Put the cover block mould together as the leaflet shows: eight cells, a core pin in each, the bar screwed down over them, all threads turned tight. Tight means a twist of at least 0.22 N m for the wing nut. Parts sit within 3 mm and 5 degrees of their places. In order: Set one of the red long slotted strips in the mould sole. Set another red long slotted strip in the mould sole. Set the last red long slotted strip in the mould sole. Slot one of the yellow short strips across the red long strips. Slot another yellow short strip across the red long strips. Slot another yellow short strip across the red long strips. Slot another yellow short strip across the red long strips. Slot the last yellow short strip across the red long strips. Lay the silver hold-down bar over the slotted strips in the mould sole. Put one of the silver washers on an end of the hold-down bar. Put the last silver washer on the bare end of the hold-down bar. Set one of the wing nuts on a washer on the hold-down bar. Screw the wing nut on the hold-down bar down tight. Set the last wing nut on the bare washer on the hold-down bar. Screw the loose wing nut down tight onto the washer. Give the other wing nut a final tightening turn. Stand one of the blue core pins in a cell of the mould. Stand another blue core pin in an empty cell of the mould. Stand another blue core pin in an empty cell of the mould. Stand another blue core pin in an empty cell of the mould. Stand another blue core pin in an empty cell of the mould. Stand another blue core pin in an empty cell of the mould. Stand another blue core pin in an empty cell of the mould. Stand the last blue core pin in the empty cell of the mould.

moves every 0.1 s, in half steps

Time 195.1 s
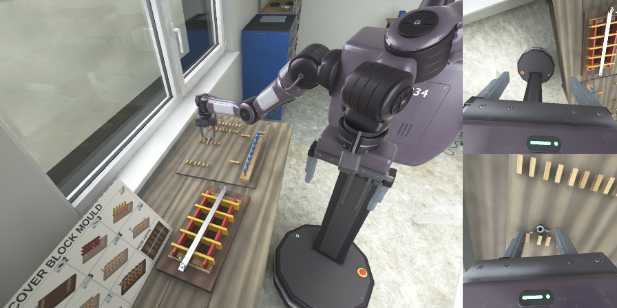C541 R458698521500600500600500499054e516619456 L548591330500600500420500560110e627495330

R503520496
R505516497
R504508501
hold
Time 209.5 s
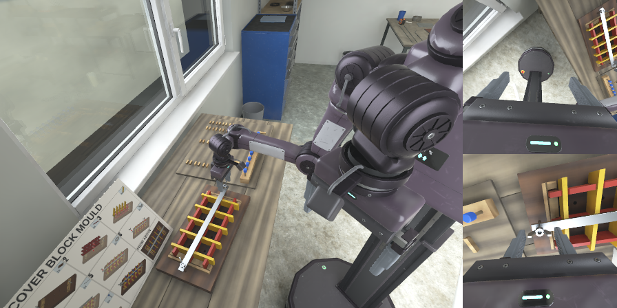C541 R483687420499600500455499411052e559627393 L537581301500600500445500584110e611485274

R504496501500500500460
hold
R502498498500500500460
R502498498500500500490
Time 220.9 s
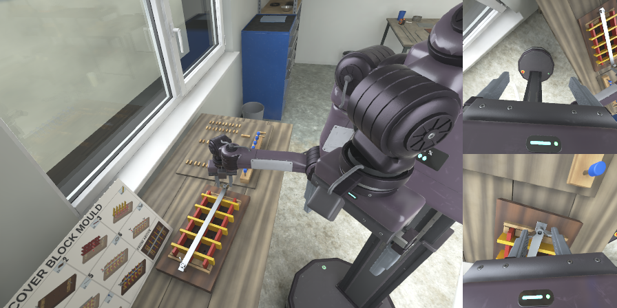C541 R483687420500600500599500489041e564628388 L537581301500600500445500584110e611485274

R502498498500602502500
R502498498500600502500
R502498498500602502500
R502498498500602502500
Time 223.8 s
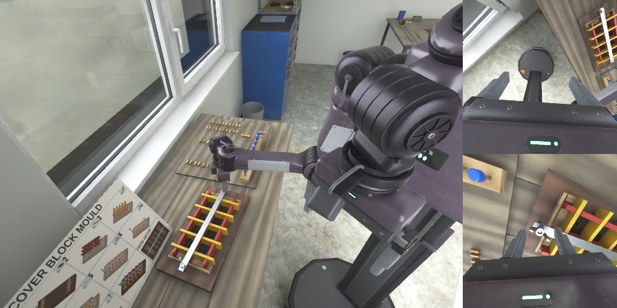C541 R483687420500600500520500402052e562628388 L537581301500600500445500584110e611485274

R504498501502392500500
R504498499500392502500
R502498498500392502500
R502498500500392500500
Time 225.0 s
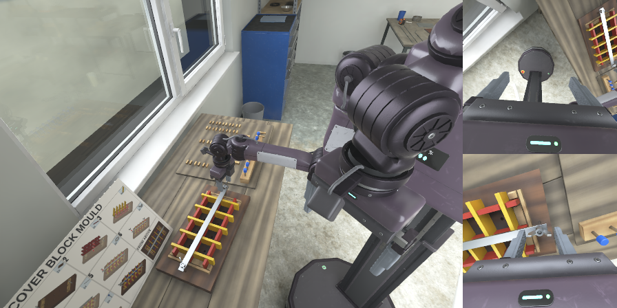C541 R483687420500600500542500591052e568629387 L537581301500600500445500584110e611485274

R502498498500392502500
R502498500500392500500
R502498500500392500500e479498515
R504498501500392500500
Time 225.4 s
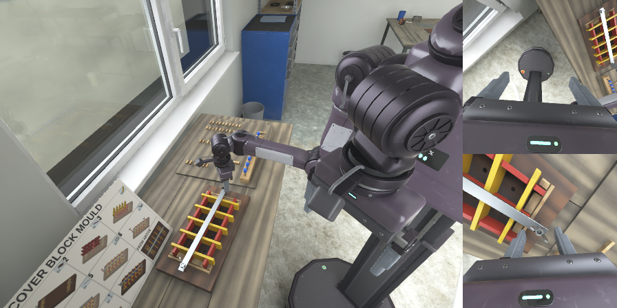C541 R483687420500600500461500592052e565628389 L537581301500600500445500584110e611485274

R502498500500392500500
R502498498500392500500
R502498498500392500500
R502498498500392500500
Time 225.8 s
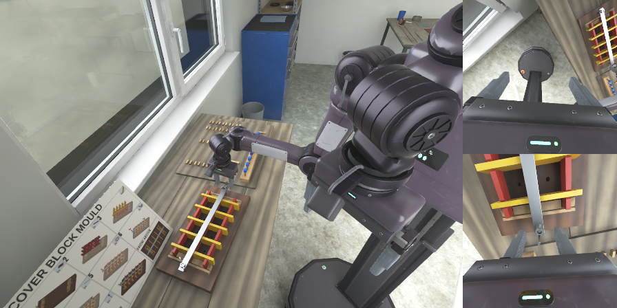C541 R483687420500600500406500533052e561627392 L537581301500600500445500584110e611485274

R504498499500392500500e485496518
R504498499500392500500e495498507
R502496500500392500500e498500502
R502496500500392500500e498500502
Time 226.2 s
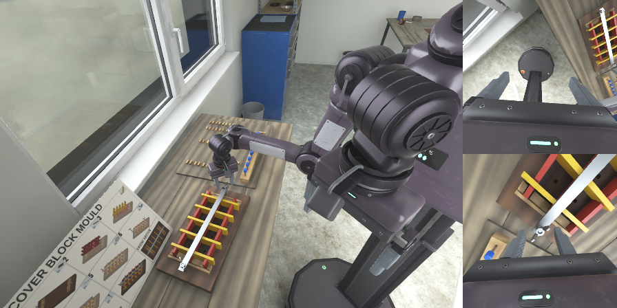C541 R483687420500600500412500453052e560627394 L537581301500600500445500584110e611485274

R502498498500390502500e500500502
R502498498500416502500e502500502
R504498501500460500500
hold
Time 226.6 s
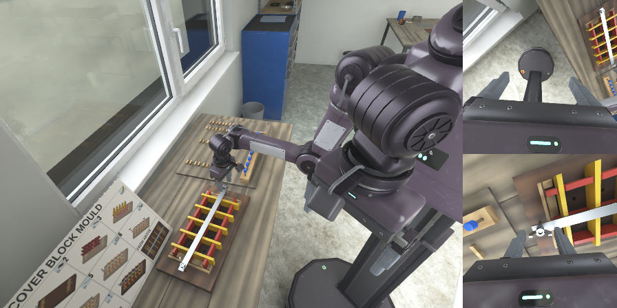C541 R483687420500600500445499417052e560627394 L537581301500600500445500584110e611485274

hold
R502496498500500500460
R502496498500500500460
R502498500500500500460
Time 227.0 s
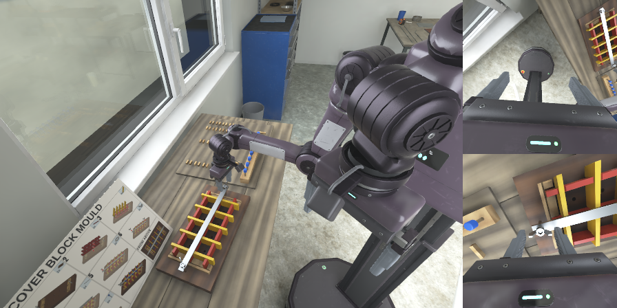C541 R483687420500600500445500417052e559627393 L537581301500600500445500584110e611485274

R502498500
hold
R504498501502502500460
hold
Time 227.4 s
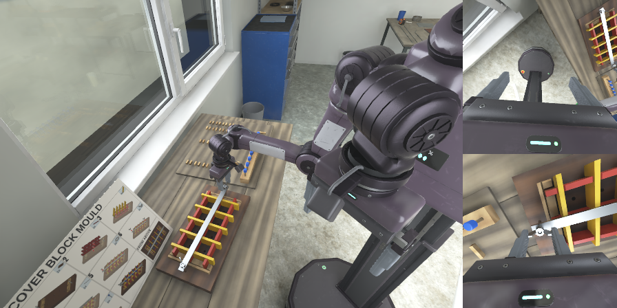C541 R483687420500600500444500417041e560627394 L537581301500600500445500584110e611485274

R504498501500500500500
R504498501500522500500
R504498501500564500500
R504498501500594500500
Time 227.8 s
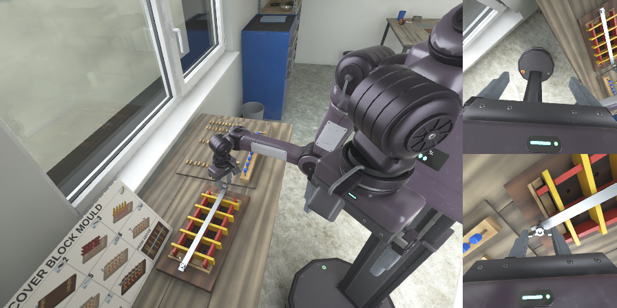C541 R483687420500600500421500439041e561627392 L537581301500600500445500584110e611485274

R504498501500602500500
R504498501500604500500
R504498501500604500500
R502498500498604500500
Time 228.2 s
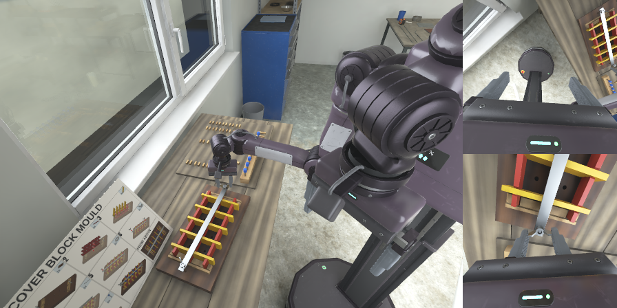C541 R483687420500600500401500513041e565628389 L537581301500600500445500584110e611485274

R502498500498602500500
R502498500500602500500
R502498500500602500500
R502498500500602500500
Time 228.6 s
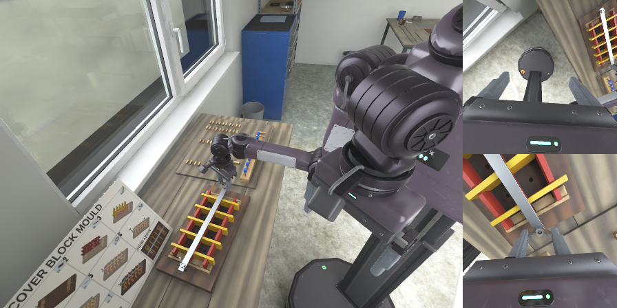C541 R483687420500600500439500579041e567628387 L537581301500600500445500584110e611485274

R502498500500602500500
R502498500500602500500
R502498500500602500500
R502498500500602500500
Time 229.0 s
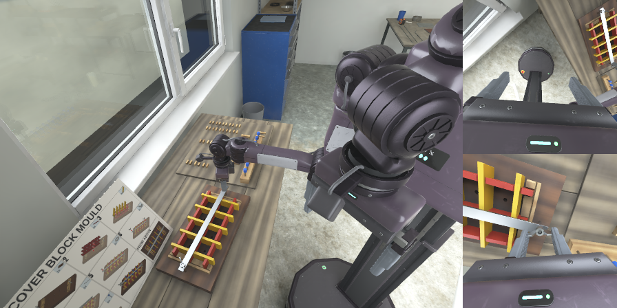C541 R483687420500600500513500599041e568629387 L537581301500600500445500584110e611485274

R502498500500602500500
R502498500500602502500
R502498500500602502500
R502498502498602502500
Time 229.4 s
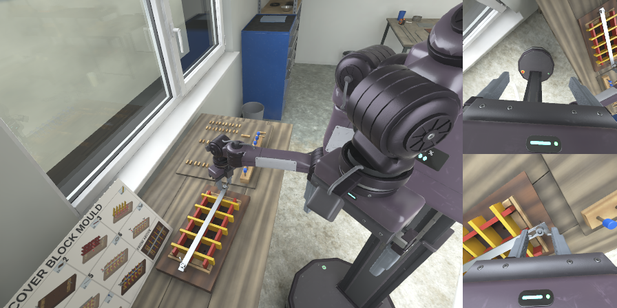C541 R483687420500600500579500561041e567628387 L537581301500600500445500584110e611485274

R502498502498602502500
R502498502500602502500
R502498502500604502500
R502498502500602502500
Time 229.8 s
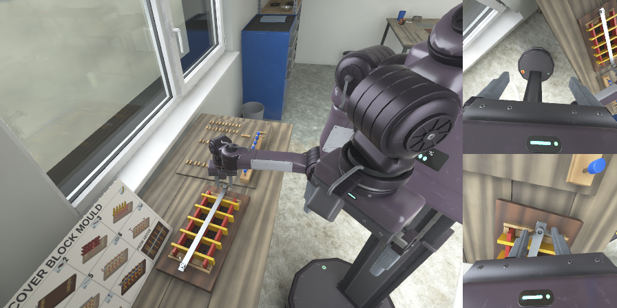C541 R483687420500600500599500487041e564628388 L537581301500600500445500584110e611485274

R502498502500602502500
R502498502500602502500
R502498502500602502500
R504498501500602502500
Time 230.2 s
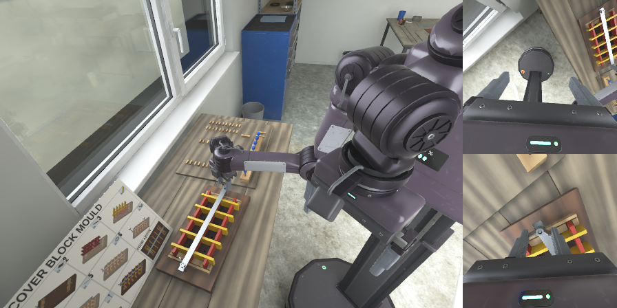C541 R483687420500600500561500421041e559627388 L537581301500600500445500584110e611485274

R504498501500602500500e484498498
R504498501500604500500e496500499
R504498501500602500500e496500499
R504498501500602500500e498500500
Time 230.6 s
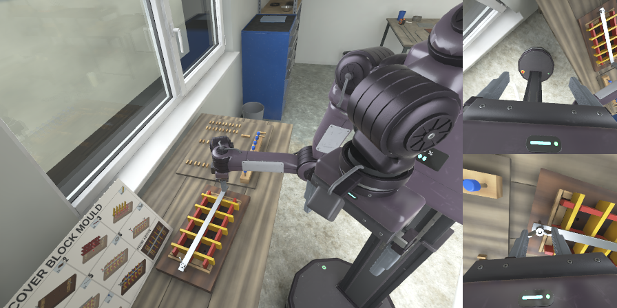C541 R483687420499600500487500401041e557627388 L537581301500600500445500584110e611485274

R504498501500602500500e498500500
R504498501500578500500
R504498501500538500500
hold
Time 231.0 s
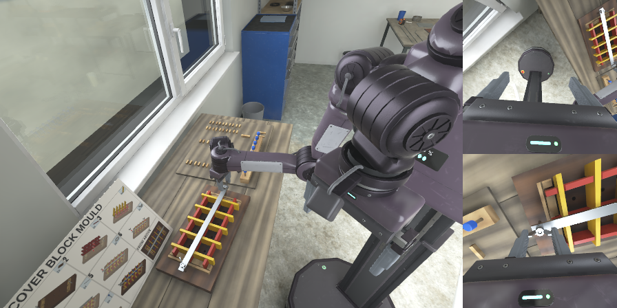C541 R483687420500600500444500417041e556627387 L537581301500600500445500584110e611485274

hold
R504498501500498500511
hold
hold
hold
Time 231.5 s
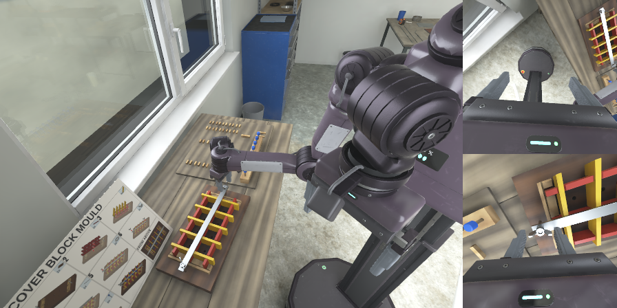C541 R483687420500600500444500417052e556627387 L537581301500600500445500584110e611485274

hold
hold
R500498498500492500500
R500498498500456500500
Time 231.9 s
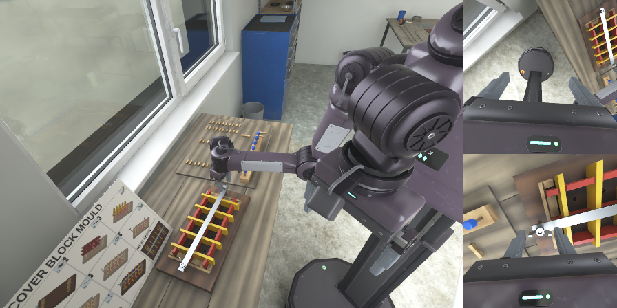C541 R483687420500600500450500413052e556627387 L537581301500600500445500584110e611485274

R502498498500418500500
R504498499500400500500
R504496501500398502500
R504498501500398502500
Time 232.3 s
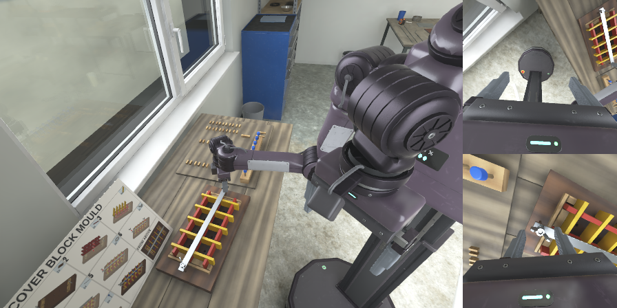C541 R483687420500600500523500403052e562628388 L537581301500600500445500584110e611485274

R502498498500398500500
R502498498500398500500
R502498498500398502500
R502498500500398502500
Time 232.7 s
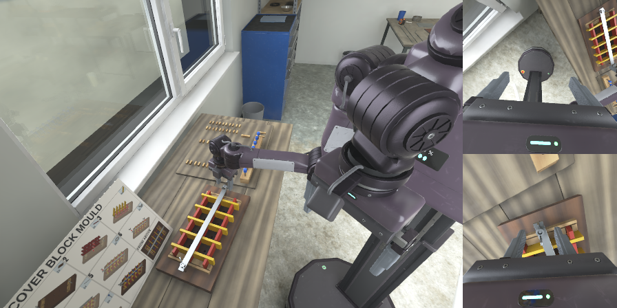C541 R483687420500600500585500447052e566628388 L537581301500600500445500584110e611485274

R502498500500398500500
R504498499500398500500
R504498499500398502500
R502498500500400502500
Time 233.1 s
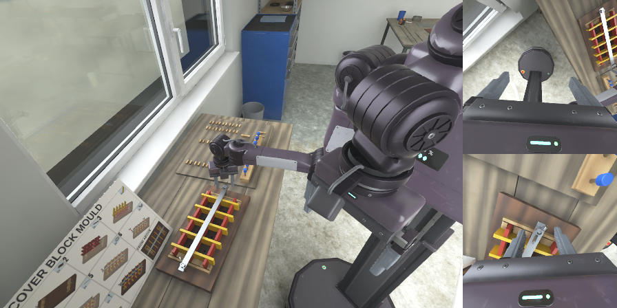C541 R484687420499600500597501523052e568629387 L537581301500600500445500584110e611485274

R500498500502400500500
R502498498502398500500
R502498500500398500500
R502498500500398500500
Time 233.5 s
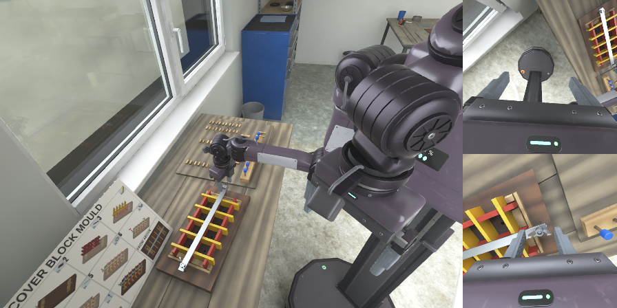C541 R483687420500600500553500585052e568629387 L537581301500600500445500584110e611485274

R502496500500398500500
R502496498500398500500
R502498498500398500500e482498511
R502498498500398500500
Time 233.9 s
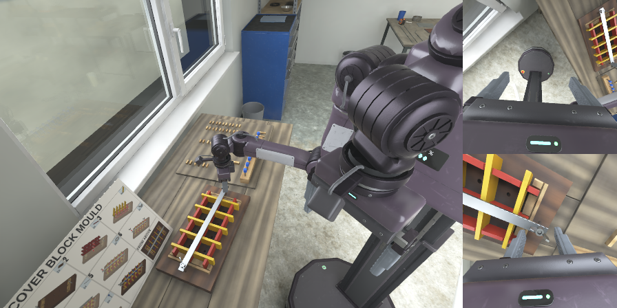C541 R483687420500600500477500597052e566628388 L537581301500600500445500584110e611485274

R504498501500398500500
R504498501500398500500
R502498498500398500500
R502498498500400500500
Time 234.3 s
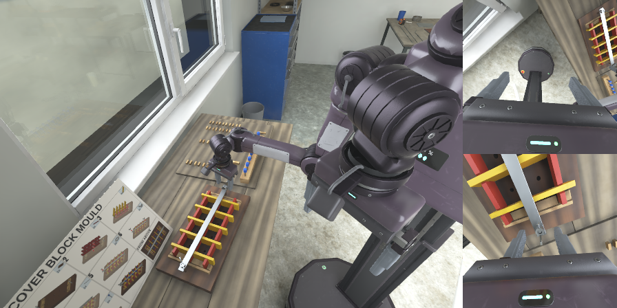C541 R483687420500600500415500553052e563628391 L537581301500600500445500584110e611485274

R502498500500398500500
R502498500500398500500e483494518
R502498498500398500500e493498509
R502496498500398500500e498500502
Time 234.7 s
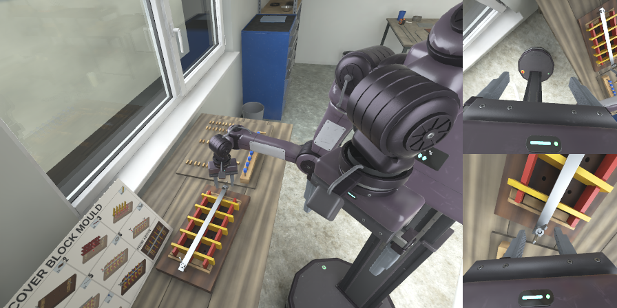C541 R483687420500600500403500477052e560627394 L537581301500600500445500584110e611485274

R504496499500398500500e498498502
R504498499500398500500e497500504
R502498500500404500500e499500504
R502498500500442500500
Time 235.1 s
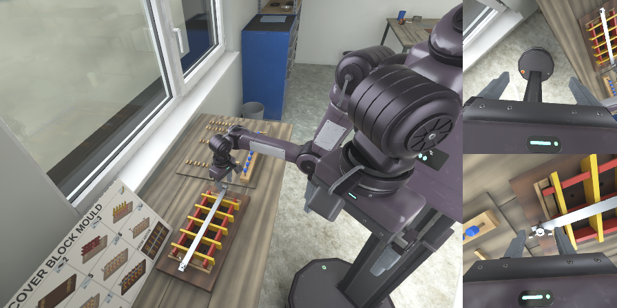C541 R483687420500600500442500419052e560627394 L537581301500600500445500584110e611485274

R502498500500480502500
R504498501
R504496499500500500460
R502496498500502500460
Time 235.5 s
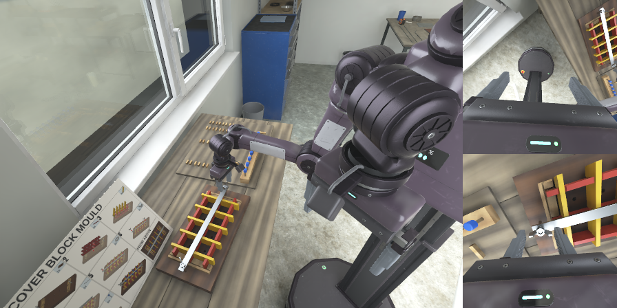C541 R483687420499600500445499417051e560627394 L537581301500600500445500584110e611485274

R502498500500502500460
R502498500500500500460
R504498501500500500490
R504498501500500500490
R504498501500508500490
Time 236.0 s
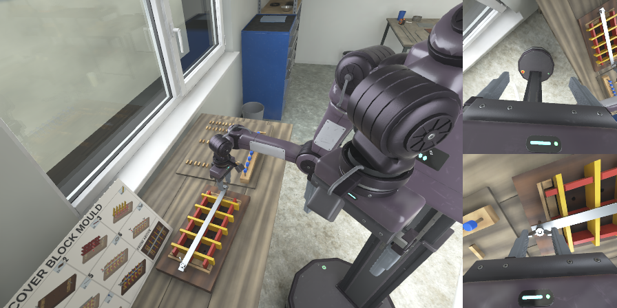C541 R483687420499600500445499417041e560627394 L537581301500600500445500584110e611485274

R504498501500542500500
R504498501500580500500
R502498500500598500500
R502498500500600500500
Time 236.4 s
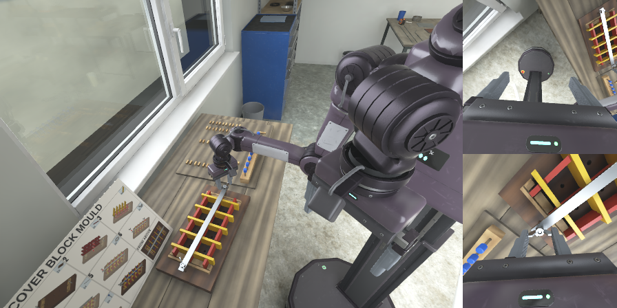C541 R483687420499600500411499454041e562628391 L538581301500600500445500584110e611485274

R502498500500600500500
R502498500498600500500
R502498500498600500500
R502498500500598500500
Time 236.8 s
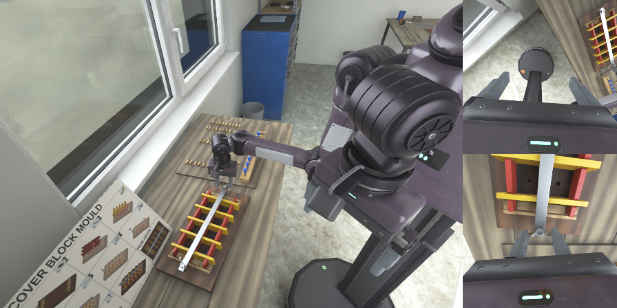C541 R483687420499600500404499529041e566628389 L537581301500600500445500584110e611485274

R502498500500598500500
R502498500500598500500
R502498500498598500500
R502498500498600500500
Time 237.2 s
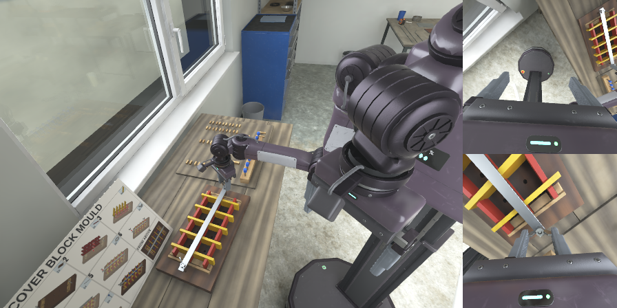C541 R483687420499600500450500587041e568628387 L537581301500600500445500584110e611485274

R502498500498600500500
R502498500498600500500
R502498500498600500500
R502498500498598500500
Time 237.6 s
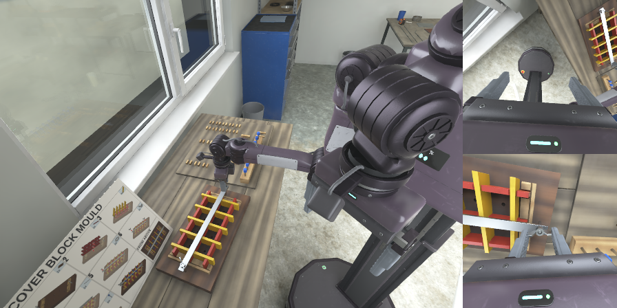C541 R483687420500600501524500597041e568628387 L537581301500600500445500584110e611485274

R502498500498598502500
R502498500498600502500
R502498500498600502500
R502498500498596502500
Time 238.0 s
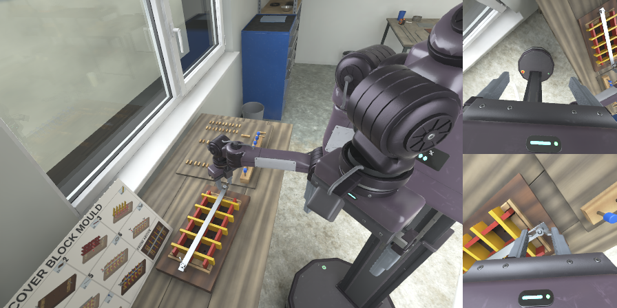C541 R483687420500600500584500554041e567628388 L537581301500600500445500584110e611485274

R502498500500580502500
R502498500500562502500
R502498500500548502500
R502498500500538502500
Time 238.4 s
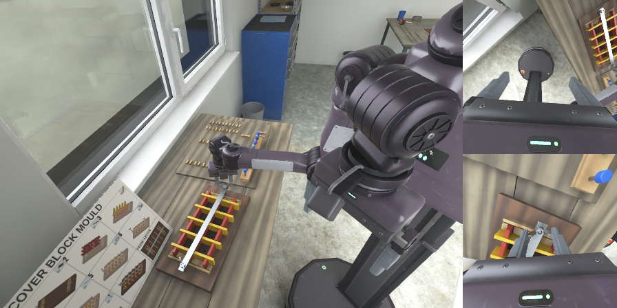C541 R483687420500600500600500507041e564628388 L537581301500600500445500584110e611484274

R502498500500524502500
hold
hold
R502498500500520502500
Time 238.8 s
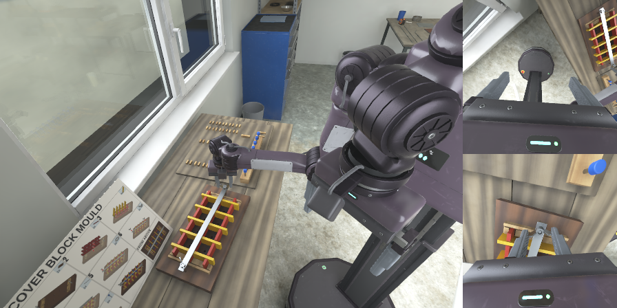C541 R483687420500600500600500497041e564628388 L537581301500600500445500584110e611484274

R502498500500534502500
R502498500500526500500
hold
R502498498
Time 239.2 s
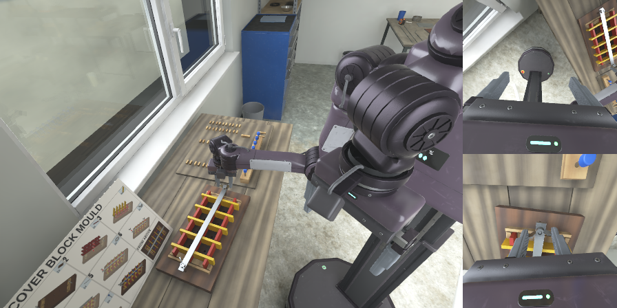C541 R483687420500600500598500482041e563628388 L537581301500600500445500584110e611485274

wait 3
R503498496
hold
hold
R503498496500502500513
hold
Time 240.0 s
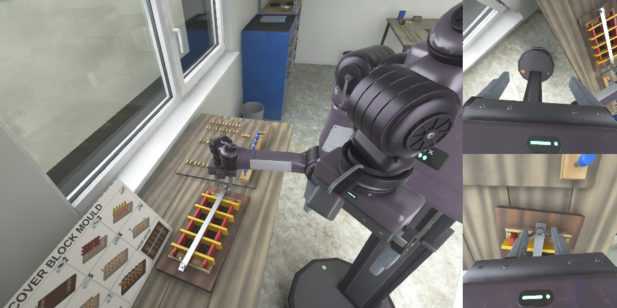C541 R483687420500600500598500481041e563628388 L537581301500600500445500584110e611485274

hold
hold
hold
hold
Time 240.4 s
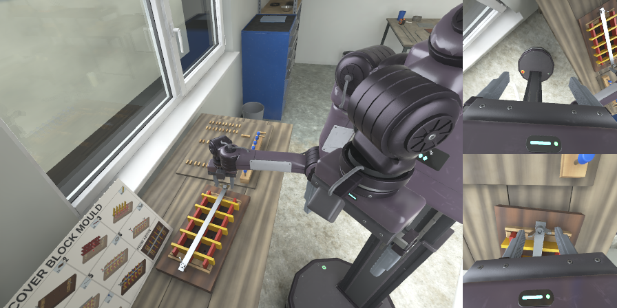C541 R483687420500600500598500481054e563628388 L537581301500600500445500584110e611485274

R504492501
R502480500
R496470485500504502500
R488466462500512500500
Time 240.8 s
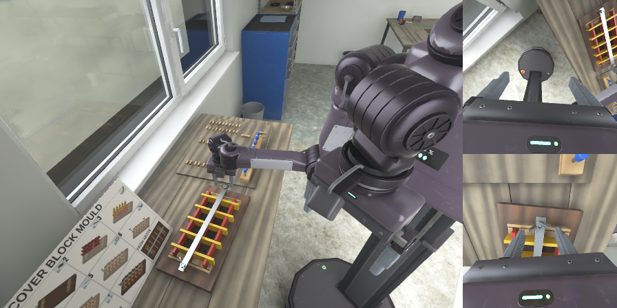C541 R482683417499600500598501478054e564628390 L537581301500600500445500584110e611485274

R478472436500520500500
R469482416500526500500
R464490405500528500500
R463494403500530500500
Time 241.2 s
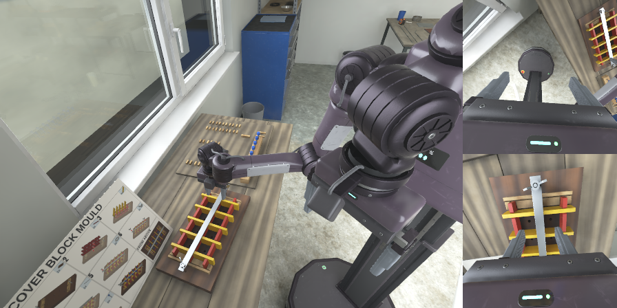C541 R475680399500600500591500459054e560627392 L537581301500600500445500584110e611485274

R463494403500530500500
R465492403498530502500
R464492405498530502500
R465494403500530500500
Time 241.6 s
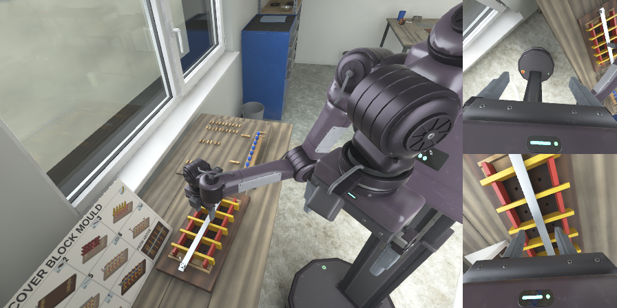C541 R466679378500600500579500439054e550625386 L537581301500600500445500584110e611484274

R465494403500530500500
R465494403500530502500
R465494403500530502500e455468426
R463494403500528500500e456460422
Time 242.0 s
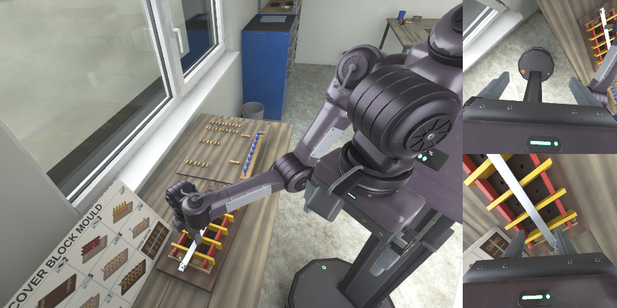C541 R458678356500600501563501422054e539619372 L537581301500600500445500584110e611485274

R465502412498528500500
R470516420498526502500
R479526438500518502500
R490532462500510502500
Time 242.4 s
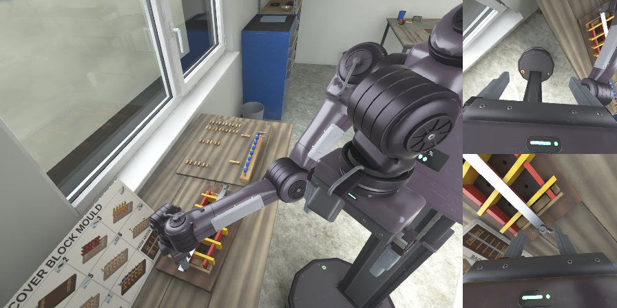C541 R451683340500600500549500413054e532609357 L537581301500600500445500584110e611484274

R498528486
R503518496
R502508500
R504504501
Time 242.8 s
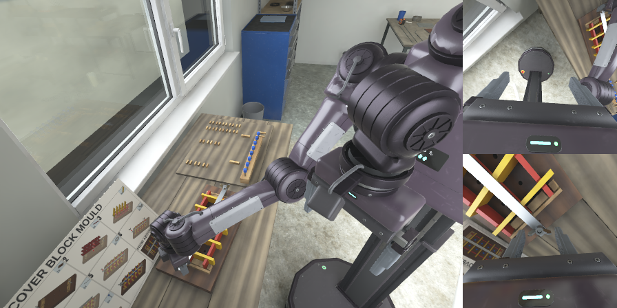C541 R451687339499600500549500413054e531607355 L537581301500600500445500584110e611484274

R504502501500502500500
hold
hold
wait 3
R504496503
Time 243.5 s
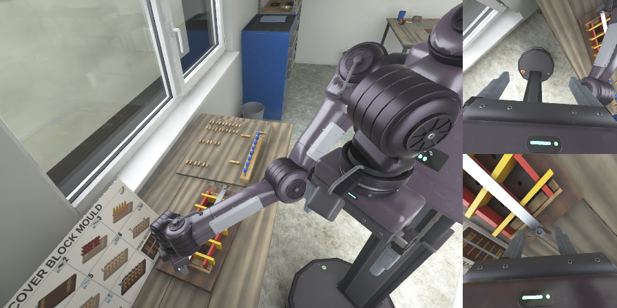C541 R451688339500600500548500412054e531607355 L537581301500600500445500584110e611484274

hold
R504496503
hold
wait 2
R506498499
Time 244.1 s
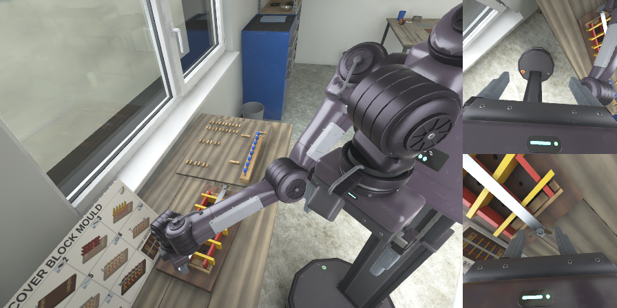C541 R451687340500600500548500412054e531607355 L537581301500600500445500584110e611484274

R506498499502494500500
R504498501502458500500
R504498501500418500500
R504498501500400500500e511524530
